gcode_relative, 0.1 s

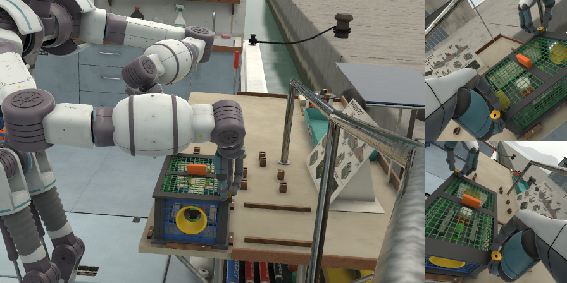R 751 -310 1049, -1 0 -100, 10 100 0, 17, tips 21 39 153, 30 77 155, 6 76 153. L 515 -55 1049, 0 -2 -100, -100 -8 0, 16, tips 21 -39 153, 31 -75 155, 6 -76 154. Base. Camera 1020 -1632 1659, -22 92 -33, 97 25 6

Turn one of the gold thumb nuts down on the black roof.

T1 G91 G1 X0.0 Y0.0 Z0.0 A0.0 B0.0 C-9.0 S2.2
T2 G91 G1 X0.4 Y1.0 Z0.4 A0.3 B0.1 C-9.1 S1.0
